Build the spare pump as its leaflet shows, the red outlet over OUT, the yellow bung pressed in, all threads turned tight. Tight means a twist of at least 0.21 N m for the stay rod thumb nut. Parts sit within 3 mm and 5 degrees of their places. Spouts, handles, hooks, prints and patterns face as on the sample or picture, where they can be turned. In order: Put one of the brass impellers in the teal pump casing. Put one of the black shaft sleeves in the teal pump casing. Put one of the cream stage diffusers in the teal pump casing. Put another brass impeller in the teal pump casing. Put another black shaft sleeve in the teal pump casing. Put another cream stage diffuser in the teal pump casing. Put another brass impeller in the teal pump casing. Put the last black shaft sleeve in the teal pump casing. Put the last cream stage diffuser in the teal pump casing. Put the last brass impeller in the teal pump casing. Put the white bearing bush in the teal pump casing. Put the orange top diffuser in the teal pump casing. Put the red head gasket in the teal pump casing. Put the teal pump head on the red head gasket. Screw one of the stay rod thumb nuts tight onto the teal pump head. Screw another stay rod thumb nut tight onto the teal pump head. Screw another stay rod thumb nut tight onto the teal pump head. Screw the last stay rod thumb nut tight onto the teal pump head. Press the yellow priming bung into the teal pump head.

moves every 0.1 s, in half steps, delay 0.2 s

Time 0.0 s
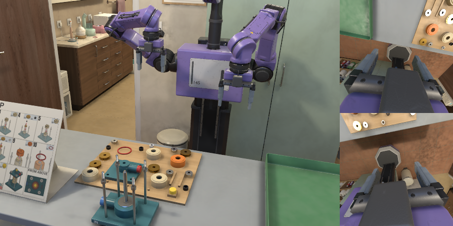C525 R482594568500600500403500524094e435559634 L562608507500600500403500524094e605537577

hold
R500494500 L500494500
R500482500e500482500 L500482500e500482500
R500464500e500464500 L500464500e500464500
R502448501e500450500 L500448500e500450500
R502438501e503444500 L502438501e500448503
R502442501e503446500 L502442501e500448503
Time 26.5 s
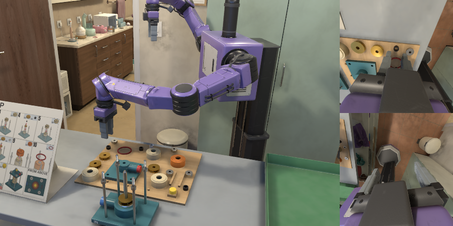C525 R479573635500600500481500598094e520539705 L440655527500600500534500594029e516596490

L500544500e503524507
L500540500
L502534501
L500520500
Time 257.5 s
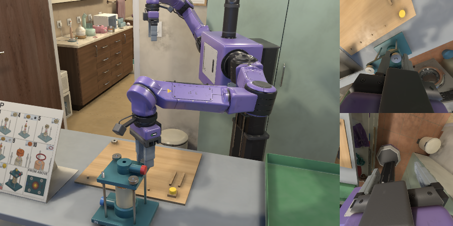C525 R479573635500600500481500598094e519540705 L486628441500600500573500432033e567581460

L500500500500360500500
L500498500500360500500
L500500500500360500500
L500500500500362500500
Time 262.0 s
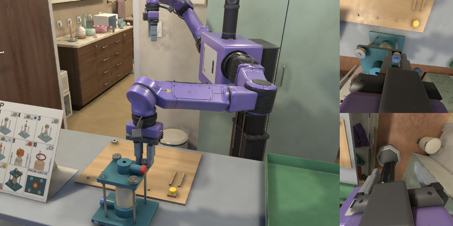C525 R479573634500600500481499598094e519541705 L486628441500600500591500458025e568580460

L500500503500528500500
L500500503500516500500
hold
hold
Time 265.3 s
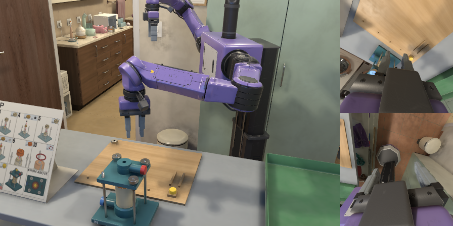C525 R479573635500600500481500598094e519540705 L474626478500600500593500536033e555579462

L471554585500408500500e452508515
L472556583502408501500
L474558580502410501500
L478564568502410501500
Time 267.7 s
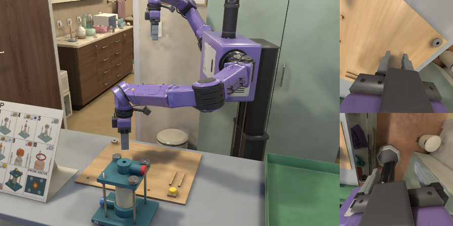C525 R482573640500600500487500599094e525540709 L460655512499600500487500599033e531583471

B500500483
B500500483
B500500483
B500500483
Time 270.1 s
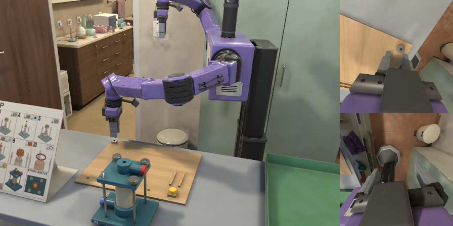C525 R491573657500600500504500600094e546540716 L447655535499600500505500600033e509583481

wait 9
L493512513500500500505
L487524525
L488542523
L493552513
L499554504500500500500
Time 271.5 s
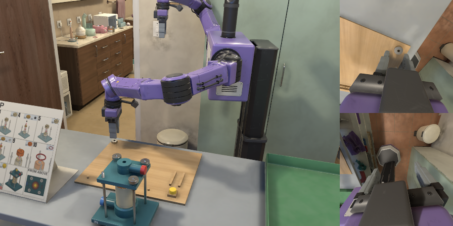C525 R491573657500600500504500600094e546540716 L445659538500600500505500600038e507584484

L500544500
L501528498
L500512500
hold
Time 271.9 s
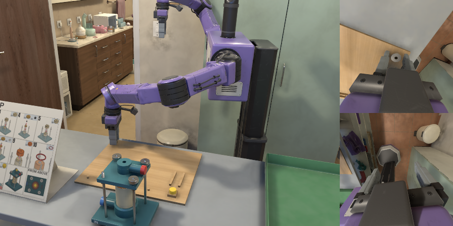C525 R491573656500600500504500600094e546540716 L445667538500600500505500600038e505587485

hold
hold
L500500500500500500481
hold
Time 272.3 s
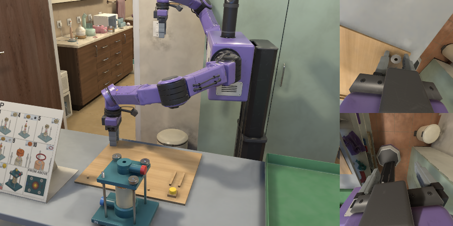C525 R491573657500600500504500600094e546540716 L445668538500600500505500600038e505587485

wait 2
L500494500
L500468500500500500490e504492495
L500438497500498500500e507480490
L501410481500490500500e517468480
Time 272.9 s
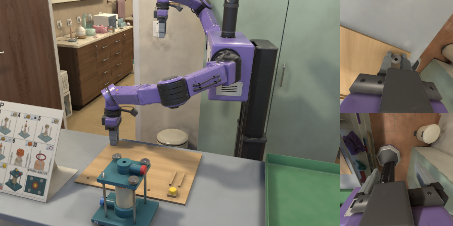C525 R491573657500600500504500600094e546540716 L445667538500600500505500600027e506587485

L505398462501478498500e528464471
L509408433501456498500e545468461
L512426408501438498500
L512442391500428500500
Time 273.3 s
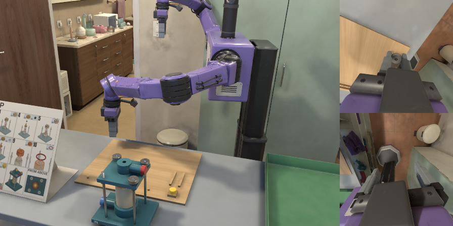C525 R491573657500600500504500600094e546540716 L445652534500600500497500600027e510581480

L514448384498424499500
L512448383498424499500
L514448384498424499500
L513448386500424500500
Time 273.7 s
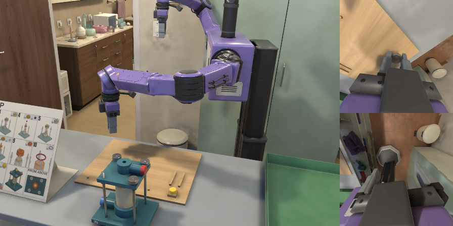C525 R491573656500600500504500600094e546540716 L448641515500600500455500589027e521577473

L514450384500424500500
L514450384500426500500
L513450386500426500500
L513448386498426499500
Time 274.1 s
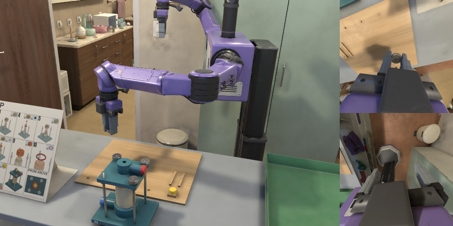C525 R491573657500600500504500600094e546540716 L450632495500600500419499559027e531576468

L513448386498424499500
L513448386498424499500
L513452386500424500500e511500495
L514460382500424500500e504502498
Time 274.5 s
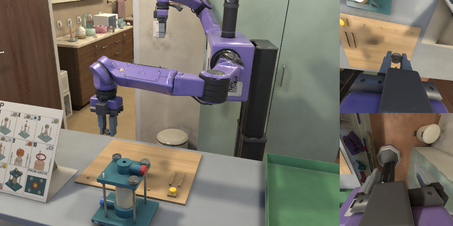C525 R491573657500600500504500600094e546540716 L452623474500600500401500516027e536575466

L513470379500424500500
L513484376498424499500
L513494376498426499500
L513502379498426499500
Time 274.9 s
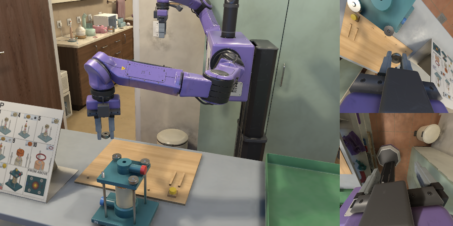C525 R491573657500600500504500600094e546540716 L455616453500600501405500470027e536575466

L513506386497428500500
L509516408497436500500
L506524433497448500500
L502520462497468500500
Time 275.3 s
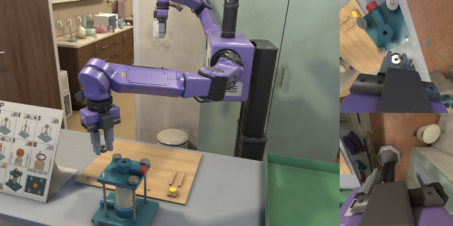C525 R491573656500600500504500600094e546540716 L458616432501600501428501431027e531573468

hold
L500502497499496502500
L500500500
hold
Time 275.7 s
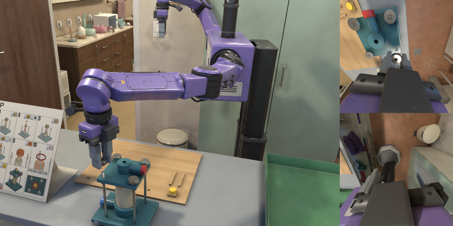C525 R491573656500600500504500600094e546540716 L458619426500600500442500418027e530573469

L500502500
L500512500
L500522500
L500526500
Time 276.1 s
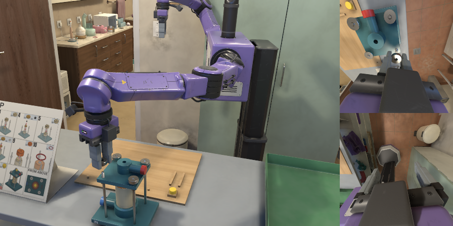C525 R491573656500600500504500600094e546540716 L458620426500600500442500418027e530573469

L500524500
L502520501
L502518501
L502516501
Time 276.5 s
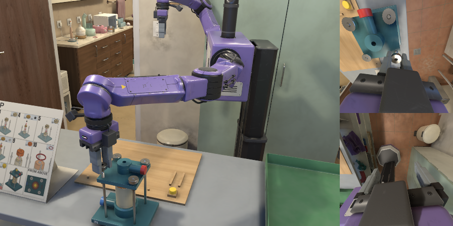C525 R491573656500600500504500600094e546540716 L458624425500600500442500418027e530575469

L500514500
L499512502
L500510500500508500500
L500506500500546500500
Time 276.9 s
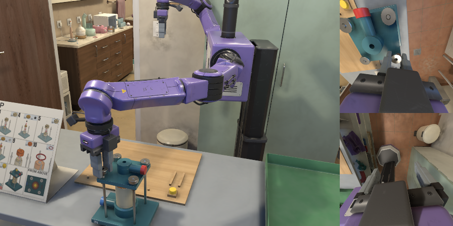C525 R491573657500600500504500600094e546540716 L458627425500600500442500418027e531575468

L500502500500592500500
L500502500500624500500e500508500
L500502500500634500500
L500502500500636500500
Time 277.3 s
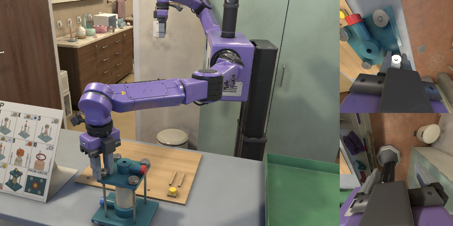C525 R491573657500600500504500600094e546540716 L458628425500600500418500442027e530576468

L500502500500638500500
L500502500500638500500
L500502500500638500500
L500502500500638500500e501510498
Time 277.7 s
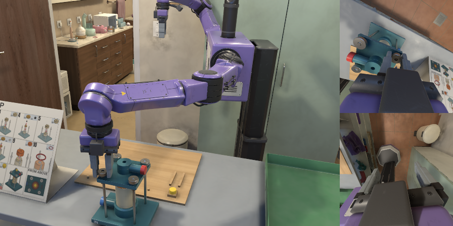C525 R491573657500600500504500600094e546540716 L458628426500600500403500522027e530576468

L500502500500638500500
L500502500500638500500
L500502500500638500500
L500502500500638500500
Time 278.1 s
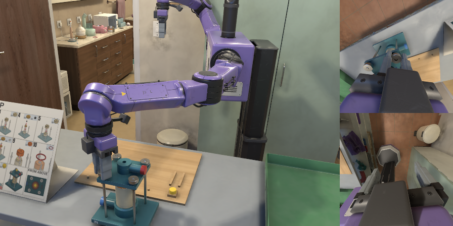C525 R491573657500600500504500600094e546540716 L458628426500600500452500588027e530578468

L500502500500638500500
L500502500500638500500
L500502500500638500500
L500502500500638500500
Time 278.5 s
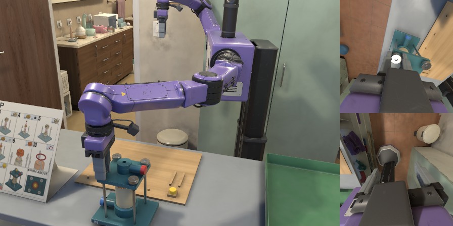C525 R491573657500600500504500600094e546540716 L458628425500600500534500594027e530578468

L500502500500638500500e501508498
L500502500500638500500
L500502500500638500500
L500502500500638500500
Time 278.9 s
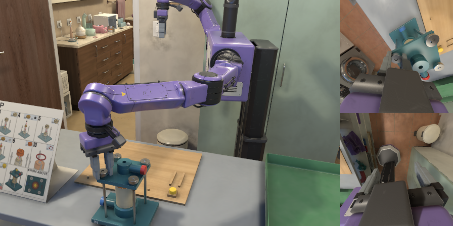C525 R491573657500600500504500600094e546541716 L458628425500600500593500537027e530578468

L500502500500638500500
L500502500500638500500
L500502500500636500500
L500500500500636500500e500508497
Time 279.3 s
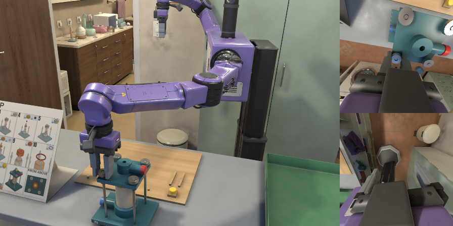C525 R491573657500600500504500600094e546541716 L458628425500600500589500455027e530579468

L500500500500630500500
L500500500500592500500
hold
L500500500500514500500
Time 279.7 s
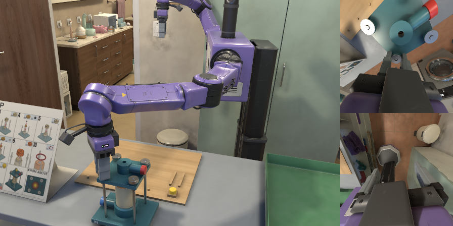C525 R491573657500600500504500600094e546541716 L458628426500600500529500404027e530580468

hold
hold
L500502500500500500510
L500502500500500500506
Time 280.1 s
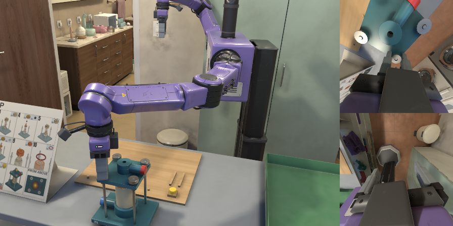C525 R491573657500600500504500600094e546541716 L458628426500600500517500401027e530580468

hold
L500500500
L500498500500492500500
L500494500500452500500
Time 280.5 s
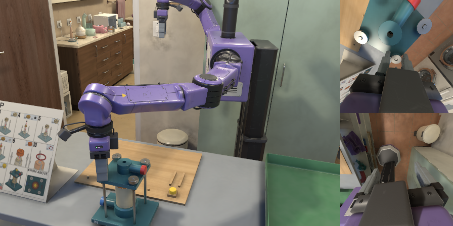C525 R491573656500600500504500600094e546541716 L458629425500600500517500401033e530580468

L500492500500406500500
L502494501500374500500
L500496503500364500500
L502500501500362500500
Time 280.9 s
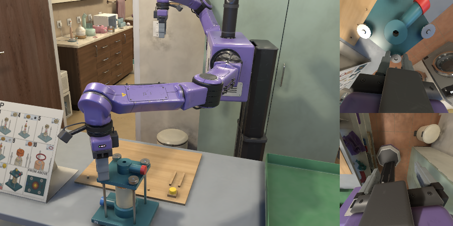C525 R491573657500600500504500600094e546541716 L458628425500600500550500413033e530579468

L500500500500360500500e498500499
L500500500500360500500
L500500500500360500500
L500500500500360500500
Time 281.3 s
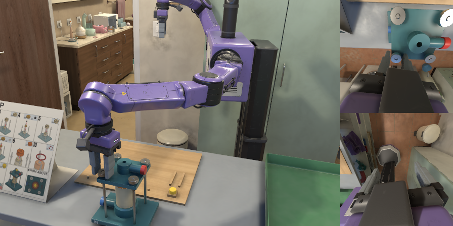C525 R491573657500600500504500600094e546540716 L458627426500600500598500480033e530578468

L500500500500360500500
L500498500500360500500
L500498500500360500500e498502499
L500500500500360500500
